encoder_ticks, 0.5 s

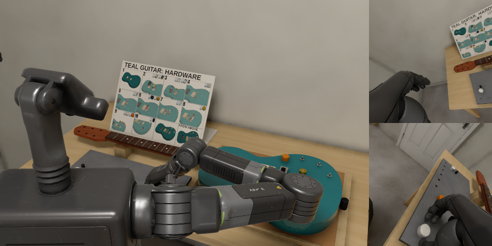R joints 59 69 -60 134 81 -58 -5, 344 -165 27, 0 0 -100, 40 91 0, 36, tips 15 21 124, 24 72 126, 6 72 125, -10 40 66, -21 39 59. L joints 138 51 -68 94 96 -115 46, 389 269 460, 1 -1 -100, -100 0 -1, 96, tips 15 12 123, 21 -106 124, 4 -106 125, -13 -107 122, -28 -104 102. Torso joints 227. Base. Camera -529 -264 817, 86 2 -51, 1 -100 -2
2723,2832,1366,3576,2970,1386,1985,36,15,21,124,24,72,126,6,72,125,-10,40,66,-21,39,59,3621,2626,1273,3120,3138,739,2567,96,15,12,123,21,-106,124,4,-106,125,-13,-107,122,-28,-104,102,227,0,0,2048

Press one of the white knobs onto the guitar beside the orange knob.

2707,2830,1356,3572,2950,1399,1984,34,15,24,124,24,69,126,6,70,125,-10,40,66,-21,39,59,3621,2626,1273,3120,3138,738,2567,96,15,12,123,21,-106,124,4,-106,125,-13,-107,122,-28,-104,102,227,0,0,2048
